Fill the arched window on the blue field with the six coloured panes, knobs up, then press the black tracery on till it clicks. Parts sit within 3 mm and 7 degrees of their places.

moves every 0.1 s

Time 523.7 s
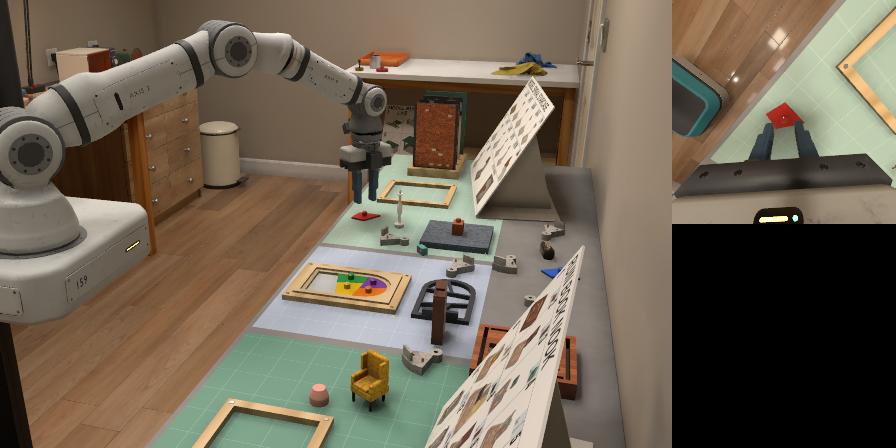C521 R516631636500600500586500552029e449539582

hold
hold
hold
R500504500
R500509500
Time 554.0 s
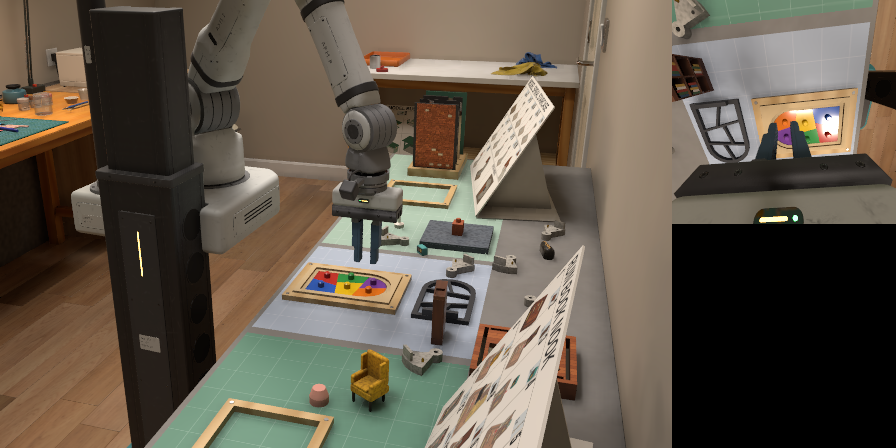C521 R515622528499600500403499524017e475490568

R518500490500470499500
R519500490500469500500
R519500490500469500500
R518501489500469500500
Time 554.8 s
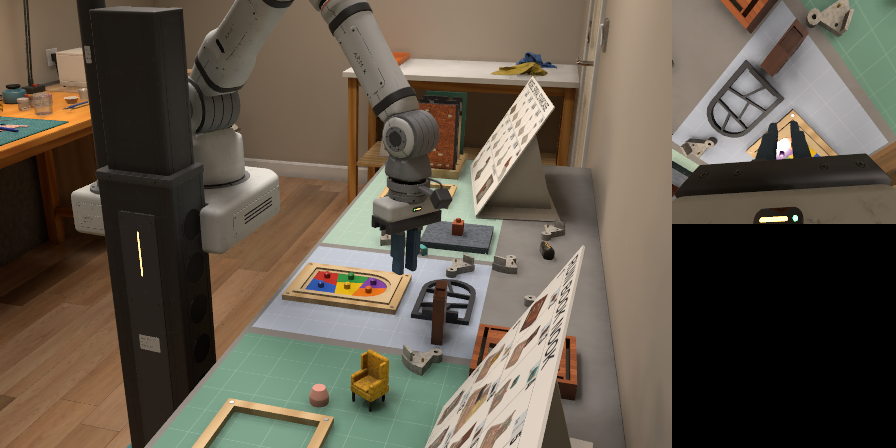C521 R530623519500600500421500438017e484498563

R517507490500469500500
R515511491500469500500
R513513493500471500500
R508512496500476499500
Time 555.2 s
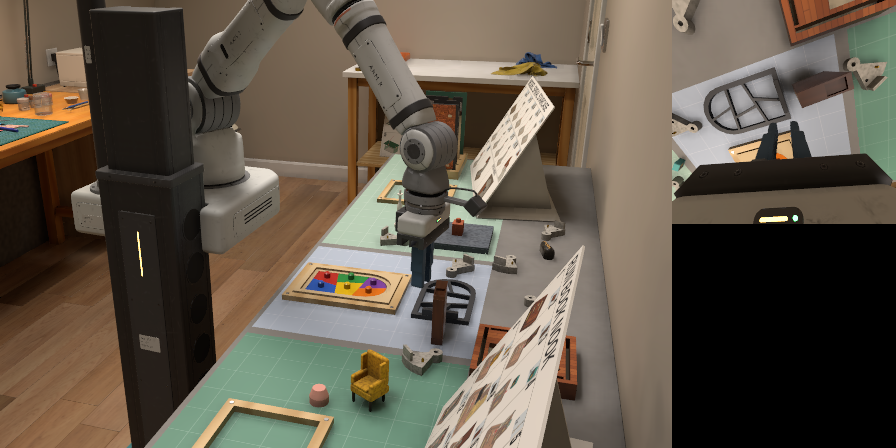C521 R537627515499600500456500410017e488504560

R504510498500483499500
R501506499500490500500
hold
R500500501499499500500
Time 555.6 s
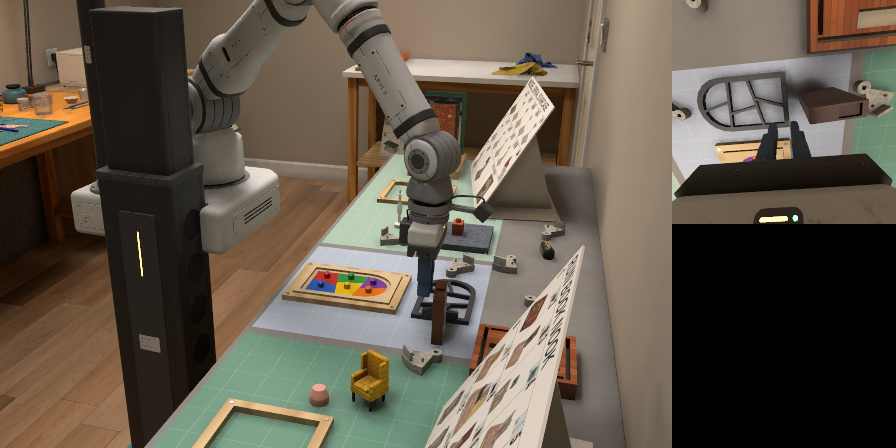C521 R538630515499600500472500404017e490506559

R500500501
hold
hold
R501505498
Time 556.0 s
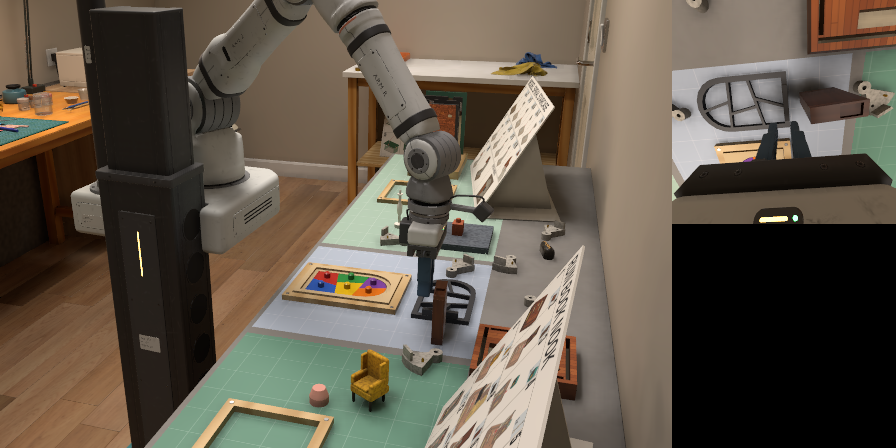C521 R538630515500600500472500404017e490506559

R502510496
R502514496501499500500
R501515497
R500513498
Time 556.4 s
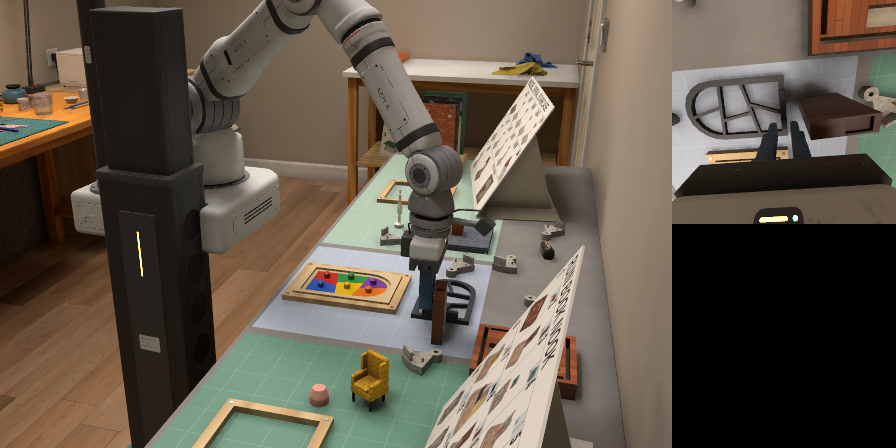C521 R539636513500600501473500404017e492510557

R500511499
R500508500
R500505501
hold
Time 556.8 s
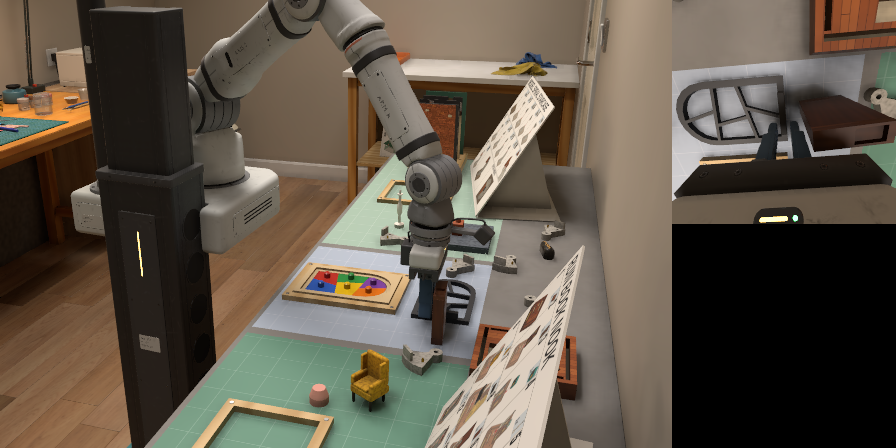C521 R539639513500600500473500404017e493512556

hold
R500500500500500500482
hold
hold
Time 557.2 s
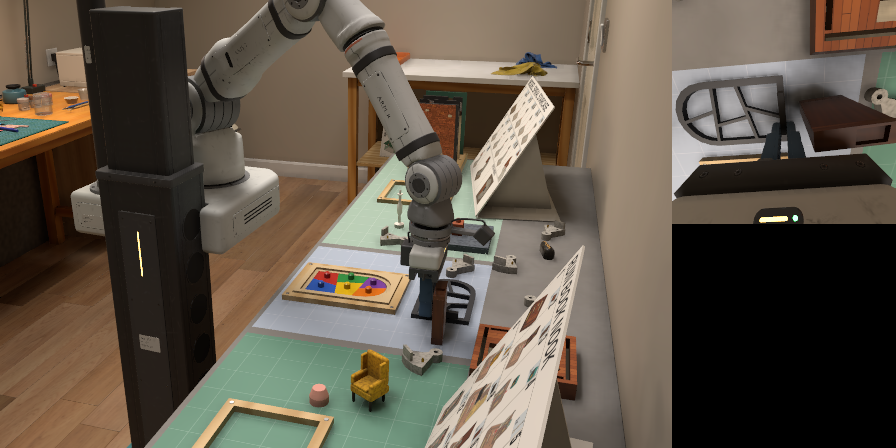C521 R539639513500600500473500404008e493512555

hold
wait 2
R500493500
R500484500
R500470500
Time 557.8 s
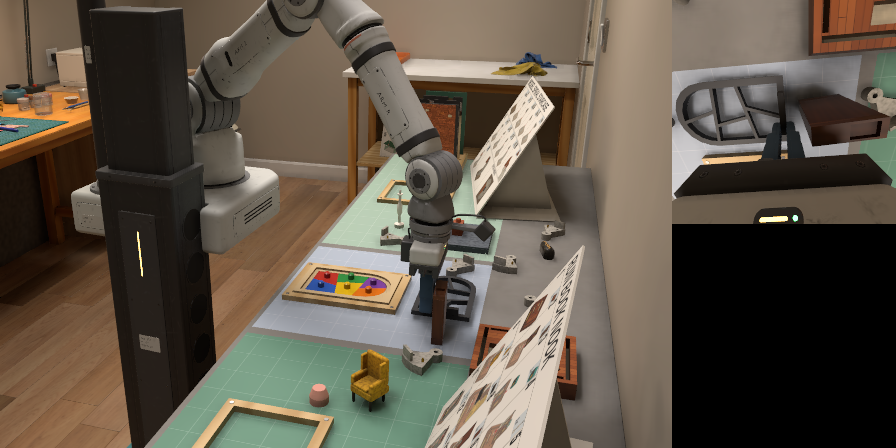C521 R539636513500600500473500404007e492510556

R499459501500502500500
R493456506500510500500
R484460513500520500500
R473473522500527500500
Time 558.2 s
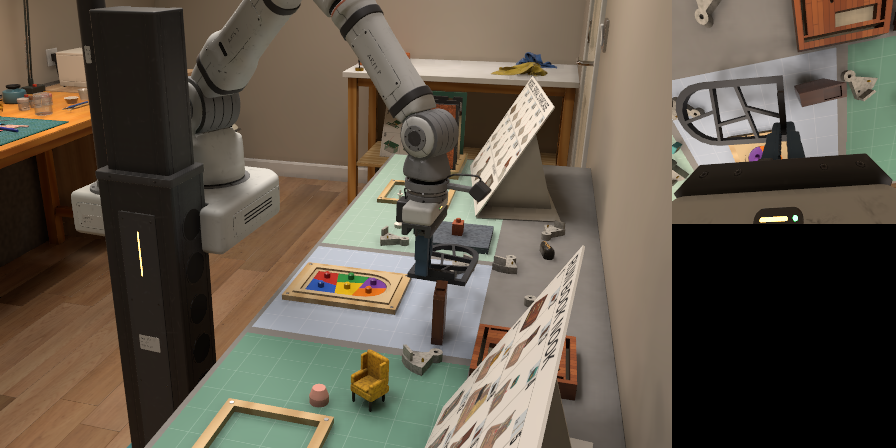C521 R535619516500600500459500409007e485499563

R465485528500530500500
R462494530500531500500
R462497531500531501500
R461499532501531501500
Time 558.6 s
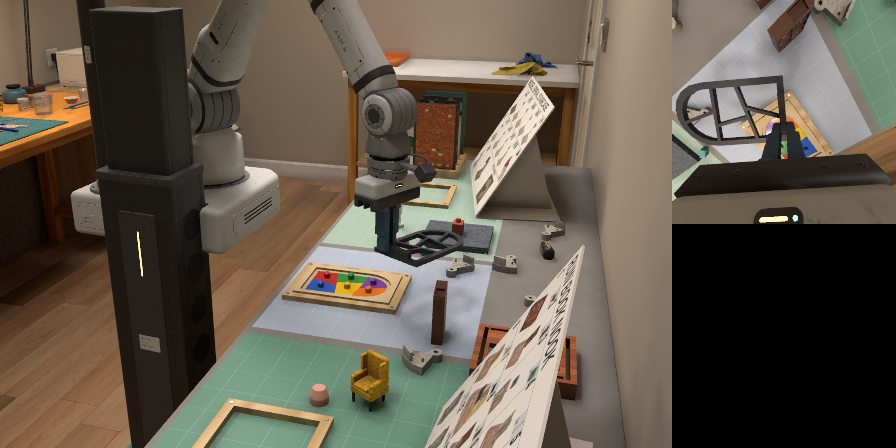C521 R520615528500600499423500436007e475488571

R461500532501531500500
R461501531500531500500
R462503531500530500500
R463508531500530500500
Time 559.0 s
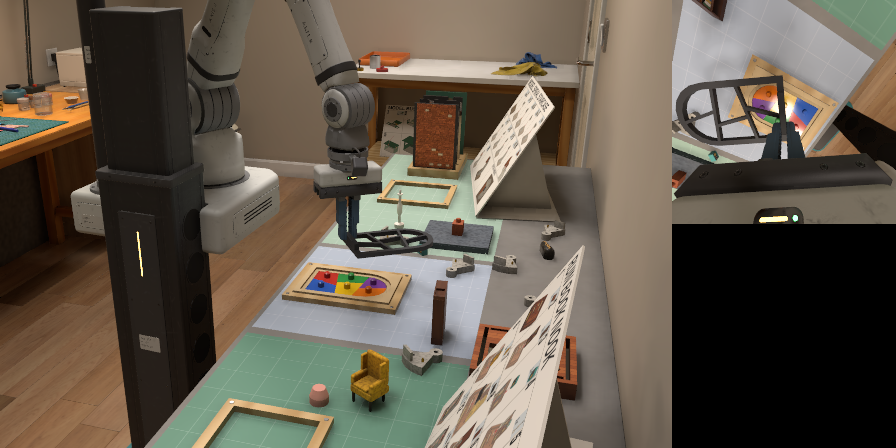C521 R503616542500600500403500476007e466481579

R464514529500531500500
R471523523501530501500
R480530516501527501500
R490526508500518500500
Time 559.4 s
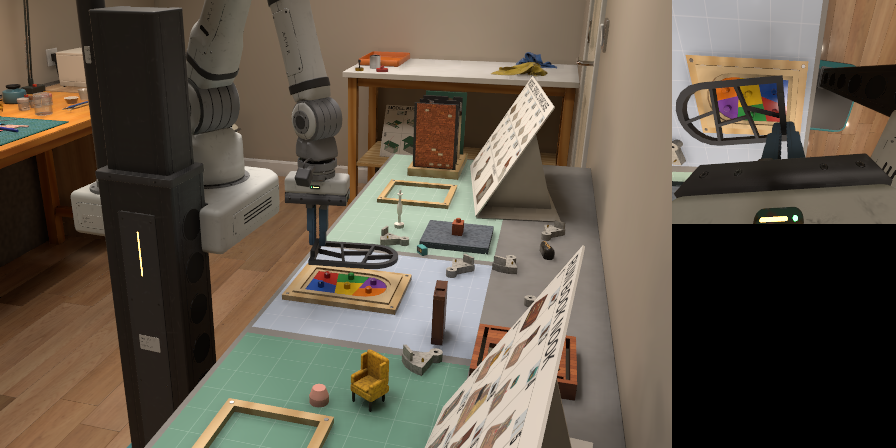C521 R491625552500600500402500519007e466481577

R497516503500509500500
R499508501500504500500
R500504500
R500502500
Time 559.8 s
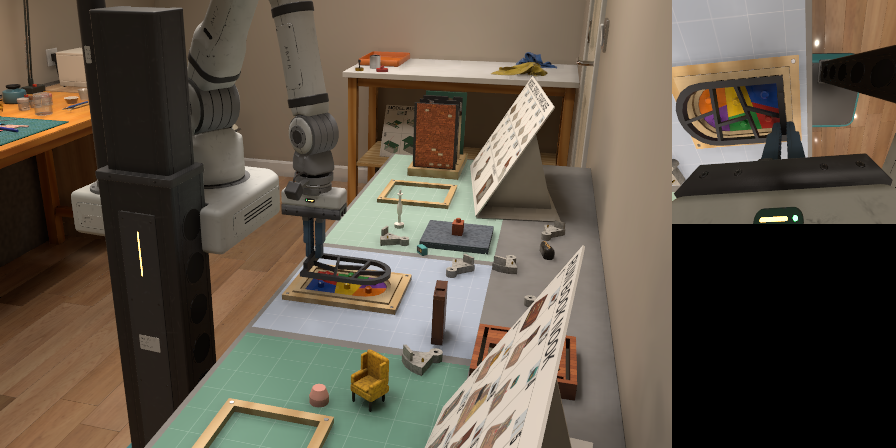C521 R490630552500600500404500528007e469484574

hold
hold
R500500500
hold
hold
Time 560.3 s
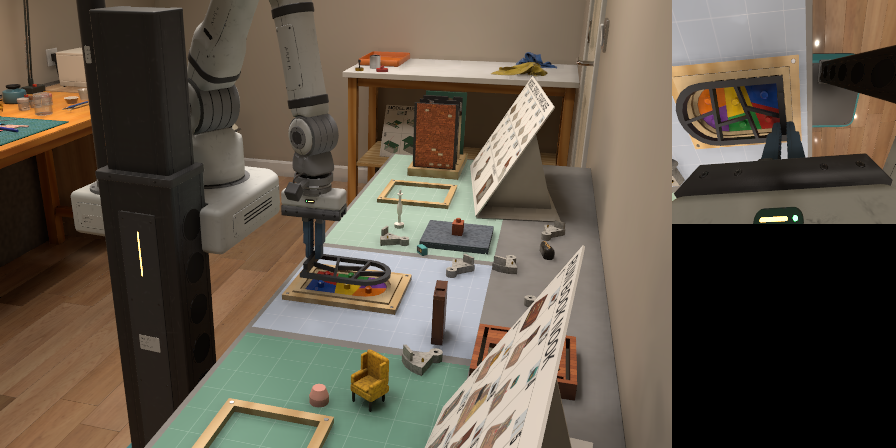C521 R490630552500600500404500528007e469484574

R499501501501500503500
R498503501502500505500
R499503500502500506500
R501502499501500505500
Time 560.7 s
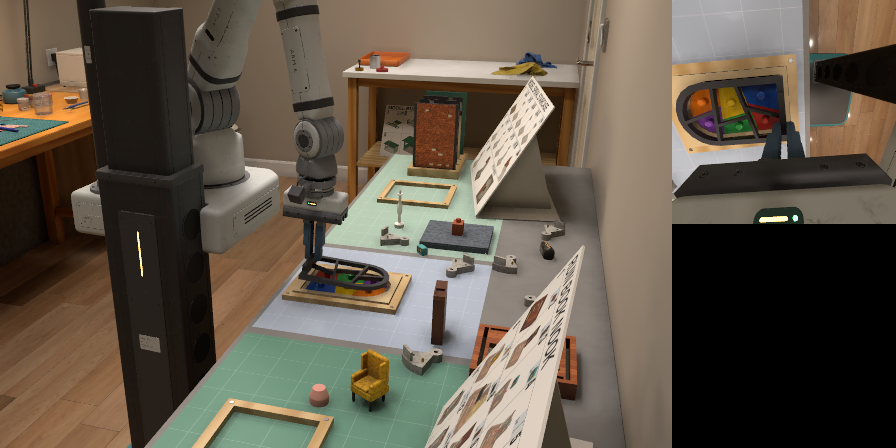C521 R490631552494600503404493528007e471486573

R501502500501500503500
R501503500
R502503500
R503503499499500498500
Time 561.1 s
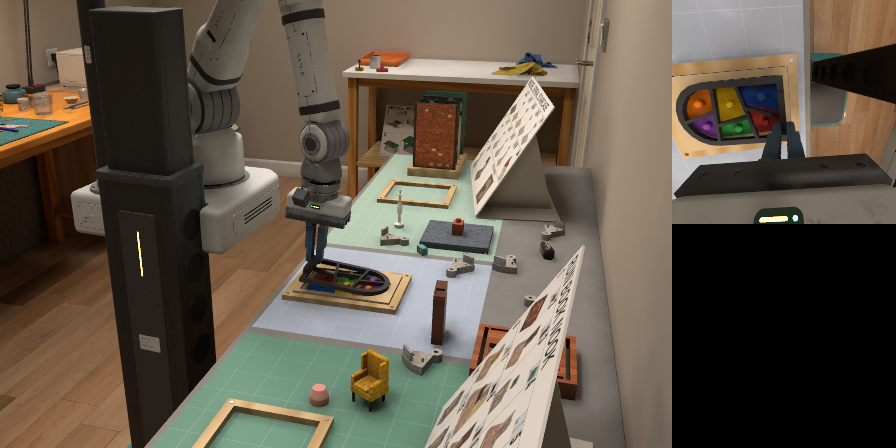C521 R490633552491600504404491528007e473487572

R502504500499500497500
R500505500499500496500
R500505500499500495500
R499505500498500495500
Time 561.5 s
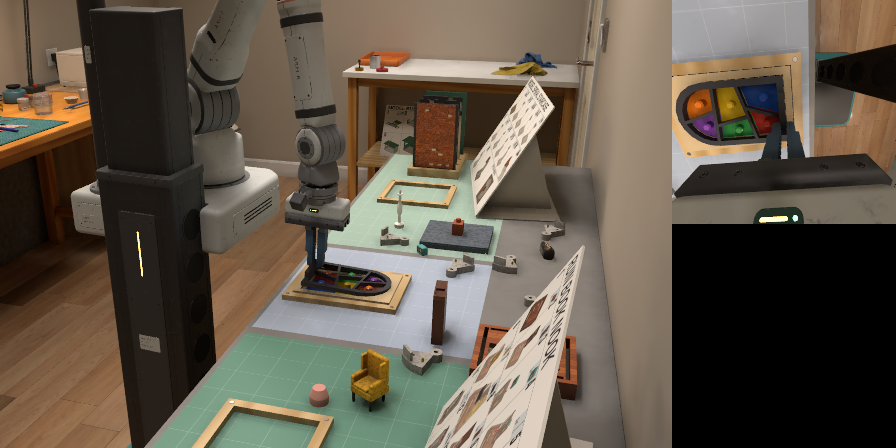C521 R491635552497600502404496528007e473488571

R499505500498500496500
R499504500
R500502500500500499500
R500500500
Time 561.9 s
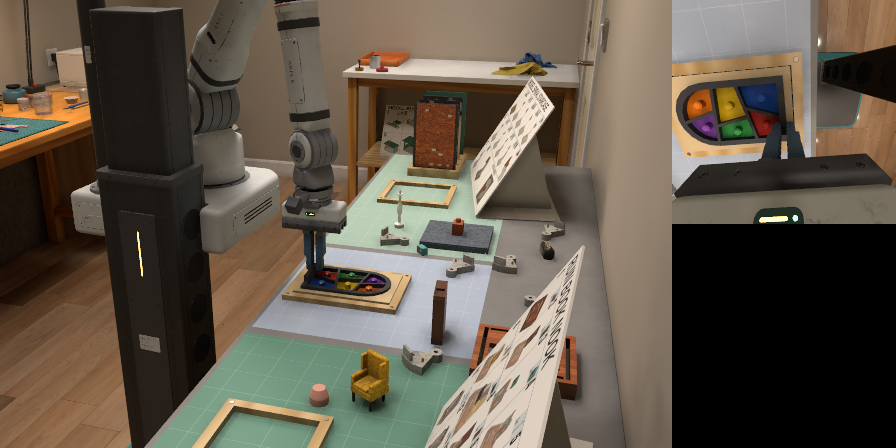C521 R491636552501600500404500528007e473488569

hold
hold
R500500500500500500510
R500500500500500500509
hold
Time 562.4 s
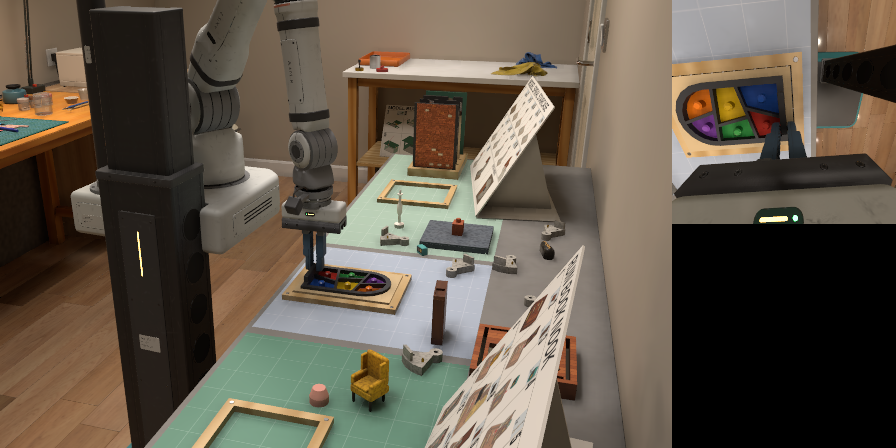C521 R490636552501600501404500528014e473488569

hold
R500499501
R500495501
R500491500499500501500
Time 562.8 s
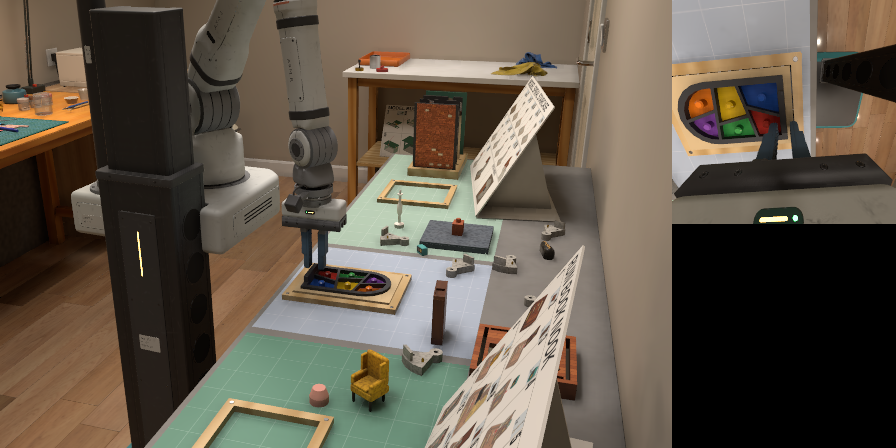C521 R491635552501600501404501528016e473488570

R502490498
R506491496500500500518
R518495488
R529499481
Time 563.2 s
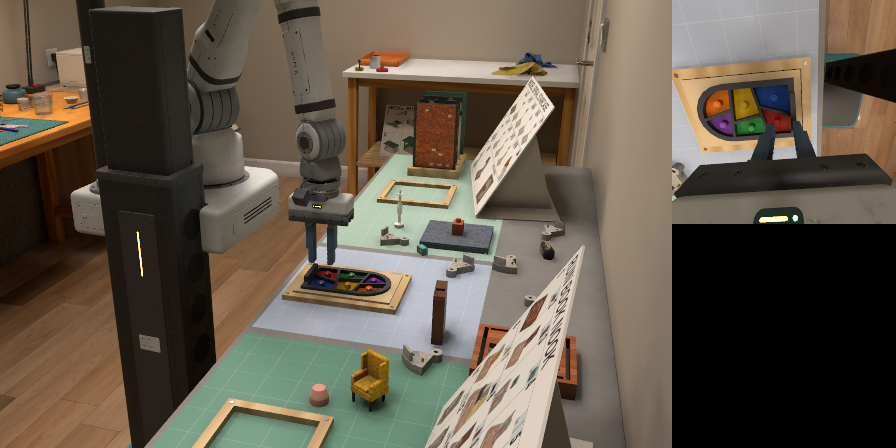C521 R496632549500600500404500528029e472486572

R533504478
R530507480
R519510487
R509512494
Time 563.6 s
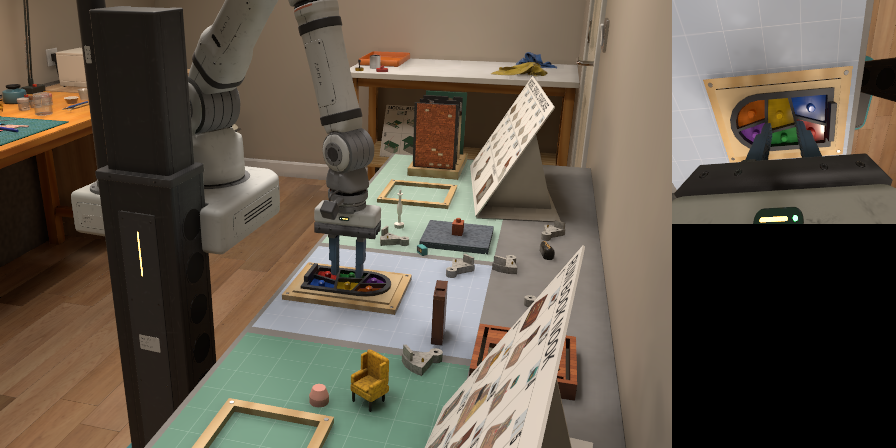C521 R506635542500600500404500528034e478492568

R503510499
R500508500
R500507500
R499509500
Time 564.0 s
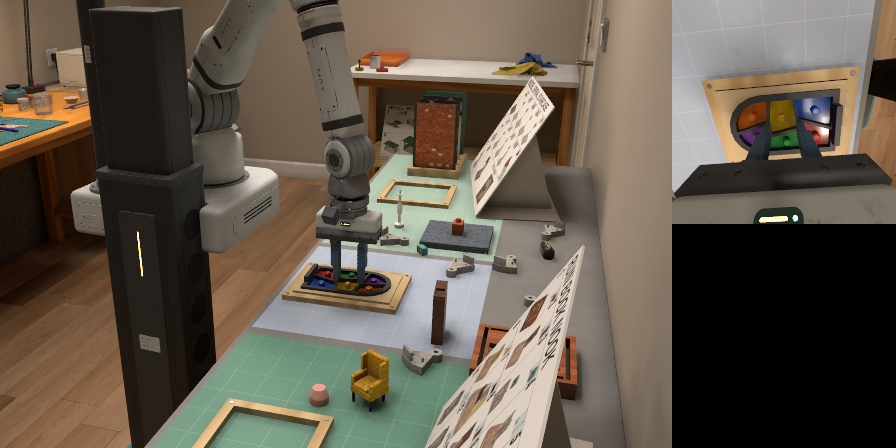C521 R506637542500600500404501528034e480493566

R499511500
R499511500
R499512500
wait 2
R500505500
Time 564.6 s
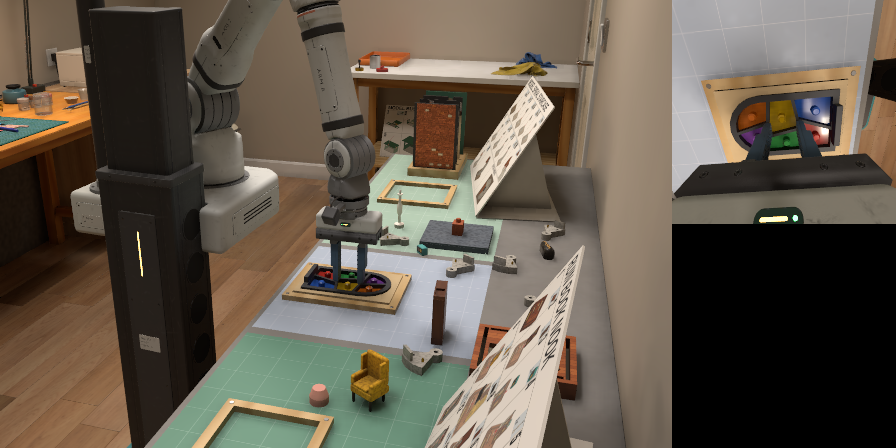C521 R506637542500600500404500528034e480494566

R499498501
R497492502
R492487506501500499486
R480486513
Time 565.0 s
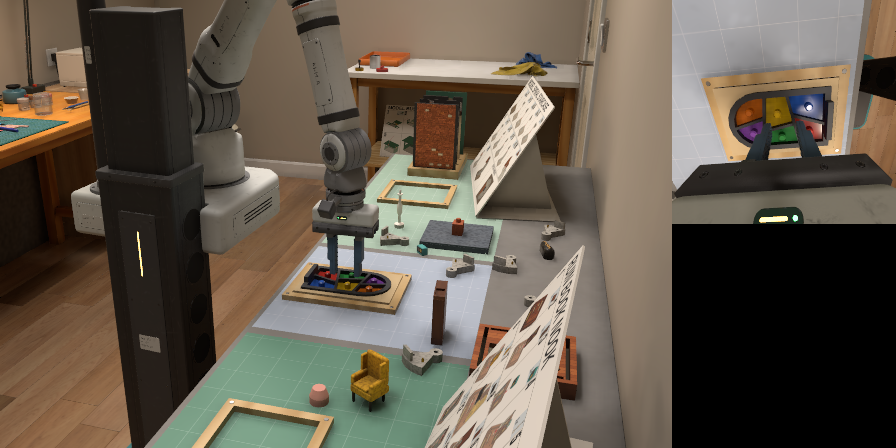C521 R504634543501600501404501528033e478491568

R469490520500500500500
R467495522
R472501519
R483506511
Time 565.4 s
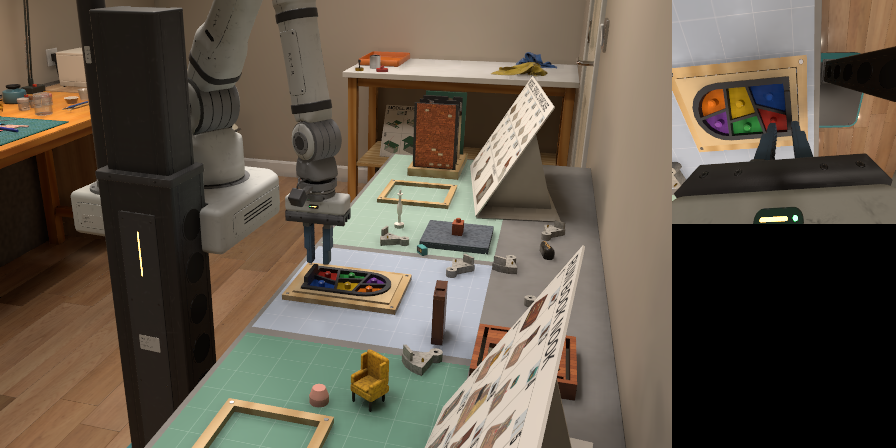C521 R491633552501600500404501528020e471486572

R492509505
R498509502
R500507501
hold
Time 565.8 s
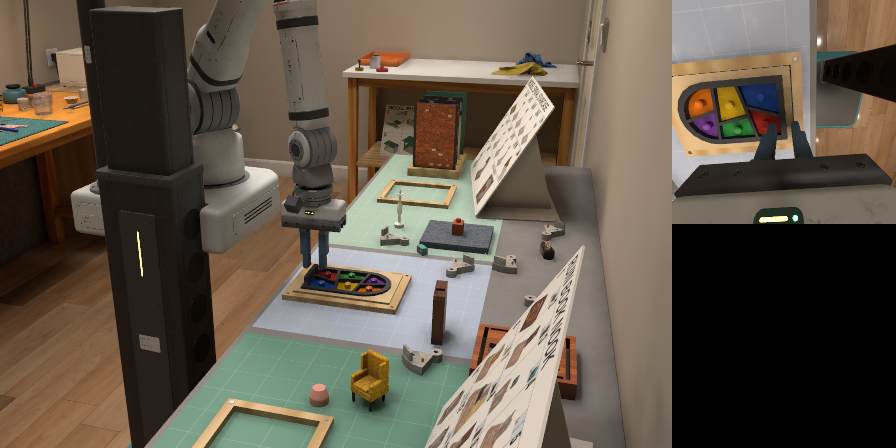C521 R490636552501600500404501528020e473488570

R500502500
hold
R500500500500500500480
hold
hold
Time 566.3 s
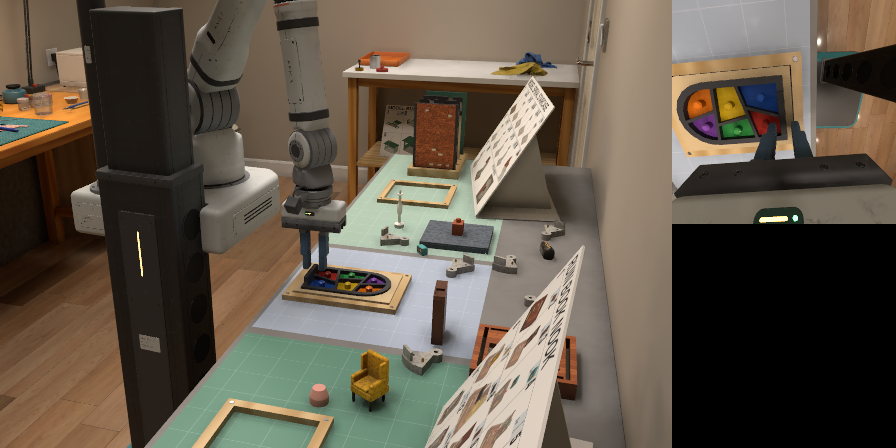C521 R490636552501600500404501528020e473488569

hold
hold
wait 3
R500499500
R500498500
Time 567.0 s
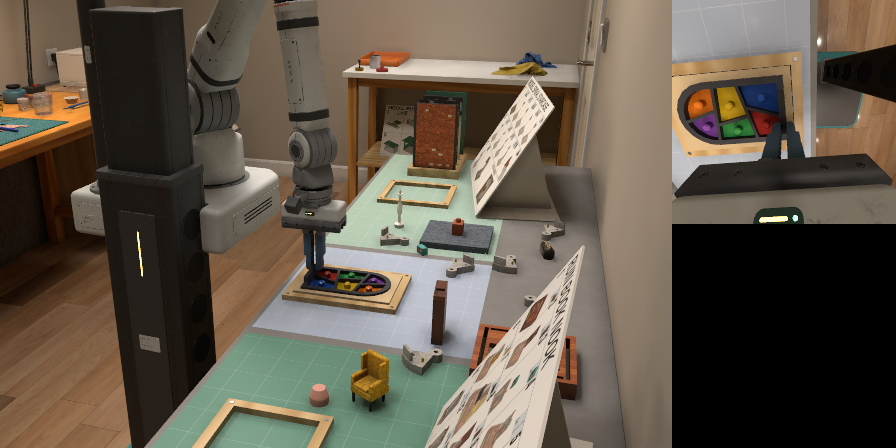C521 R490636552501600500404501528007e473488569

R500497500
hold
hold
hold
R500500500
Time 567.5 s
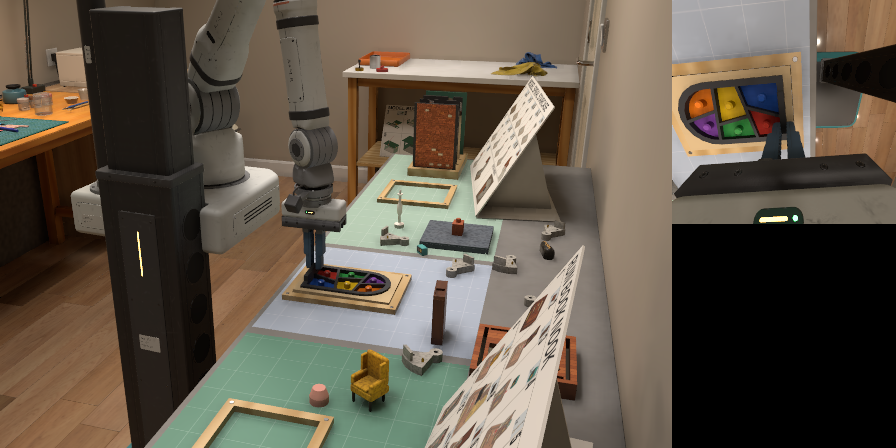C521 R490636552500600501404500528007e473488570

R500502500500500500513
hold
hold
hold
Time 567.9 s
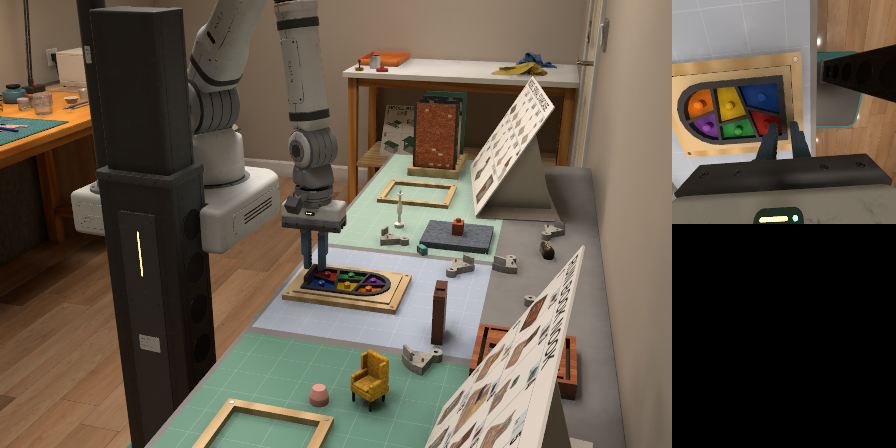C521 R490636552500600501404500528017e473488569

hold
hold
R500499500
R500492500
R500482500500500500520
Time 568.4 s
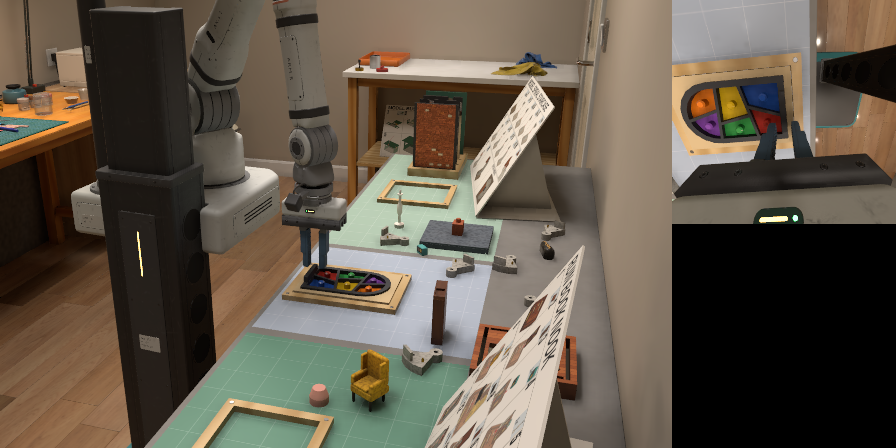C521 R490634552500600501404500528020e472487570

R500469501
R500459500
R500455500499500500500
R500456500
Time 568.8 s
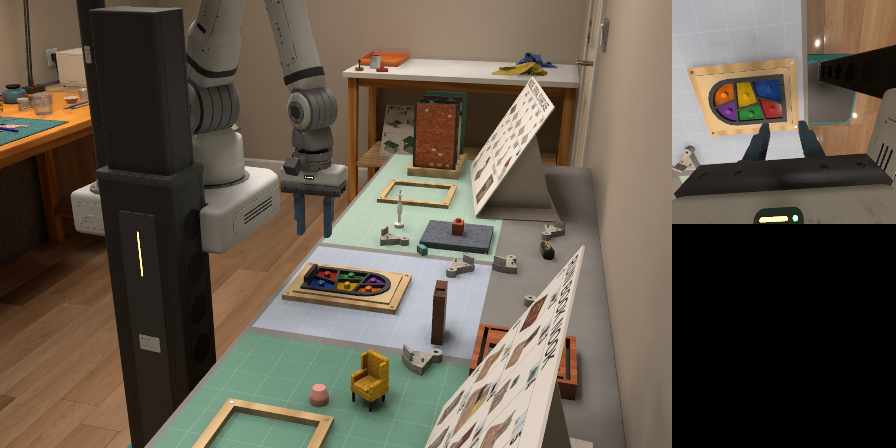C521 R490617552501600500404501528040e461478582

R500467500
R500479500
R501491499
hold
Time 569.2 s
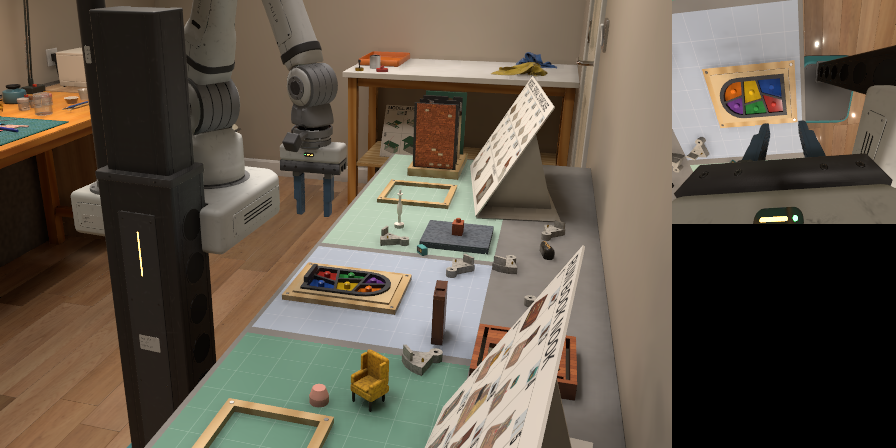C521 R490609552501600500404501528040e454474590

R500500500
hold
hold
hold
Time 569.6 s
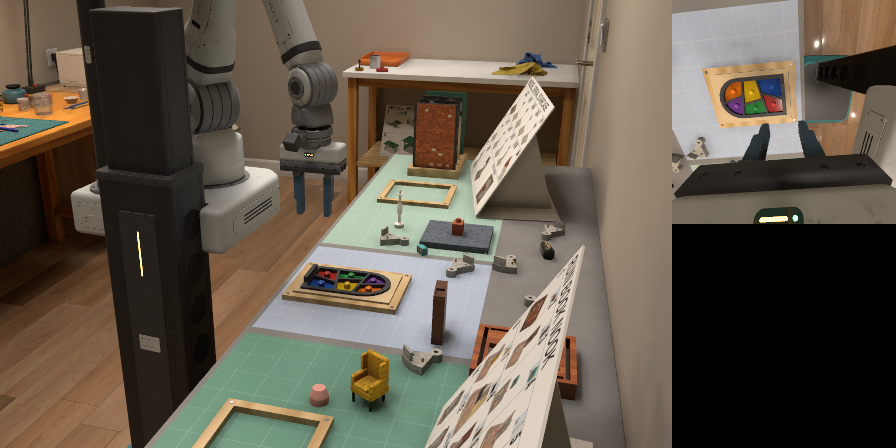C521 R490609552501600500404501528040e454474590

hold
hold
hold
